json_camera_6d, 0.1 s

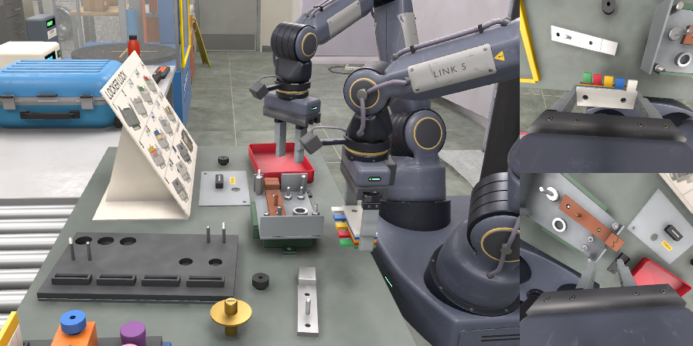R 61 -40 1085, -2 92 39, -72 -28 64, 39. L 155 84 844, -2 92 39, -7 -39 92, 95. Base. Camera 505, 2 -92 -39
{"right": {"position": [0.061, -0.040, 1.085], "rotation": [-0.698, 0.266, -0.665, -0.716, -0.280, 0.640], "gripper": 0.039}, "left": {"position": [0.155, 0.084, 0.844], "rotation": [-0.997, 0.006, -0.075, -0.071, -0.393, 0.917], "gripper": 0.095}, "base": [0.000, 0.000, 0.000]}

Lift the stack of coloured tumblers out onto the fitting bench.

{"right": {"position": [0.055, -0.042, 1.069], "rotation": [-0.570, 0.310, -0.761, -0.821, -0.232, 0.521], "gripper": 0.039}, "left": {"position": [0.161, 0.123, 0.851], "rotation": [-0.997, 0.009, -0.075, -0.072, -0.390, 0.918], "gripper": 0.086}, "base": [0.000, 0.000, 0.000]}
